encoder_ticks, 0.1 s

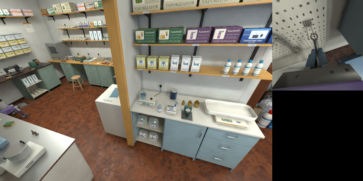R joints -52 14 5 10 -49 23 -120, 667 362 660, 75 -14 -65, -18 -98 0, 12. Torso joints 226. Base. Camera -3745 841 1231, 31 -78 -54, -94 -33 -7
1460,2207,2104,2162,1490,2310,680,12,226,0,0,2048

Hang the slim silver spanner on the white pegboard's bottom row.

1468,2208,2101,2167,1478,2303,703,0,226,0,0,2048
